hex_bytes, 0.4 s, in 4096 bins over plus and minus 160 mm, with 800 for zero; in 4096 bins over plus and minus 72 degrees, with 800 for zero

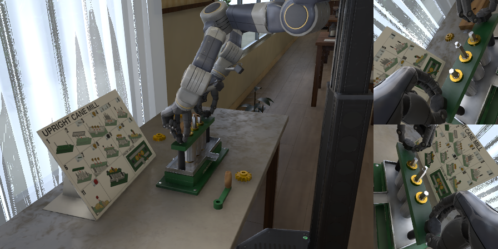R 60 446 1224, 0 100 -1, -92 0 -40, 24, tips 14 28 123, 24 67 125, 6 67 125, -10 40 62, -21 40 56. L -34 446 1008, 0 100 -1, 56 -1 -83, 26, tips 16 -26 124, 23 -66 125, 6 -67 124, -10 -40 62, -21 -39 56. Base. Camera 622, -1 37 93, 100 3 0

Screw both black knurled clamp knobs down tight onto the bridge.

8028097FC7FD7FAB9DE247CF6C087781B8B18338028AF8418017FF80E7FA8018007FC812801802807BA1DF78018D883980F79F81B8047BA8188028038127FF7FE7F8800800800
